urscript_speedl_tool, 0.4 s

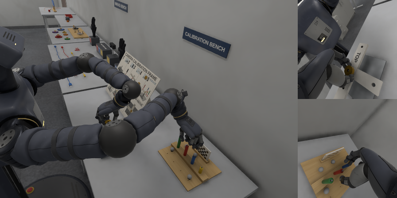R 215 576 552, 0 100 0, 86 0 -51, 40, tips 15 20 124, 24 75 126, 6 75 126, -10 40 66, -22 39 60. L -141 566 639, -1 100 -1, 99 0 -13, 23, tips 15 -27 124, 24 -65 125, 6 -65 125, -10 -43 56, -22 -42 51. Base. Camera 683, 4 55 83, 100 -8 0

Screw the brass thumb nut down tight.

speedl(in_tool([0.000, 0.000, 0.000, 0.00, 0.00, 0.00]), a=5) # right
rq_move(149) # right
set_thumb([0.000, 0.000, 0.000]) # right
set_index([0.000, 0.000, 0.000]) # right
set_middle([0.000, 0.000, 0.000]) # right
set_ring([0.000, 0.000, 0.000]) # right
set_little([0.000, 0.000, 0.000]) # right
speedl(in_tool([-0.001, -0.001, 0.001, 0.00, 0.00, 0.00]), a=5) # left
rq_move(174) # left
set_thumb([0.000, 0.048, 0.010]) # left
set_index([0.004, -0.034, 0.007]) # left
set_middle([-0.002, -0.027, 0.005]) # left
set_ring([0.000, 0.000, 0.000]) # left
set_little([0.000, 0.000, 0.000]) # left
set_base([0.000, 0.000, 0.000])
